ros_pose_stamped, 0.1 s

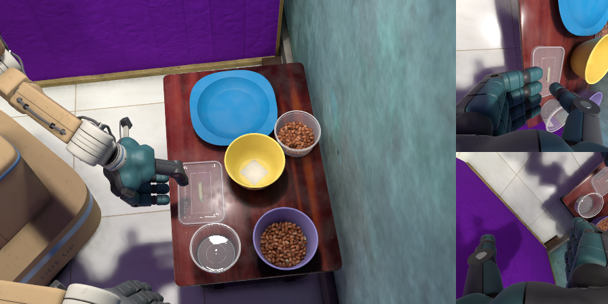R 675 15 589, 0 0 -100, 0 100 0, 156, tips 0 -96 181, 43 93 184, 14 93 184, -14 93 184, -43 93 184. L 429 334 350, 31 31 -90, 64 63 44, 17, tips 0 52 180, 43 9 168, 14 9 168, -14 9 168, -43 9 168. Camera 911 43 1582, -30 33 -89, 77 63 -2
right_pose: {position: {x: 0.6754, y: 0.0153, z: 0.5887}, orientation: {x: -0.001, y: -1.000, z: 0.002, w: 0.002}}
right_gripper: {position: 0.1564}
right_thumb: {thumb_x: 0.0000, thumb_y: -0.0958, thumb_z: 0.1806}
right_index: {index_x: 0.0427, index_y: 0.0929, index_z: 0.1837}
right_middle: {middle_x: 0.0142, middle_y: 0.0929, middle_z: 0.1837}
right_ring: {ring_x: -0.0142, ring_y: 0.0929, ring_z: 0.1837}
right_little: {little_x: -0.0427, little_y: 0.0929, little_z: 0.1837}
left_pose: {position: {x: 0.4294, y: 0.3344, z: 0.3499}, orientation: {x: 0.378, y: 0.898, z: 0.207, w: 0.088}}
left_gripper: {position: 0.0169}
left_thumb: {thumb_x: 0.0000, thumb_y: 0.0517, thumb_z: 0.1805}
left_index: {index_x: 0.0427, index_y: 0.0090, index_z: 0.1679}
left_middle: {middle_x: 0.0142, middle_y: 0.0090, middle_z: 0.1679}
left_ring: {ring_x: -0.0142, ring_y: 0.0090, ring_z: 0.1679}
left_little: {little_x: -0.0427, little_y: 0.0090, little_z: 0.1679}

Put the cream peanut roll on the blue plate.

right_pose: {position: {x: 0.6755, y: 0.0154, z: 0.5886}, orientation: {x: -0.001, y: -1.000, z: 0.002, w: 0.002}}
left_pose: {position: {x: 0.4377, y: 0.3426, z: 0.3423}, orientation: {x: 0.377, y: 0.898, z: 0.207, w: 0.088}}
left_gripper: {position: 0.0171}
left_thumb: {thumb_x: 0.0000, thumb_y: 0.0514, thumb_z: 0.1798}
left_index: {index_x: 0.0427, index_y: 0.0090, index_z: 0.1678}
left_middle: {middle_x: 0.0142, middle_y: 0.0090, middle_z: 0.1678}
left_ring: {ring_x: -0.0142, ring_y: 0.0090, ring_z: 0.1678}
left_little: {little_x: -0.0427, little_y: 0.0090, little_z: 0.1678}
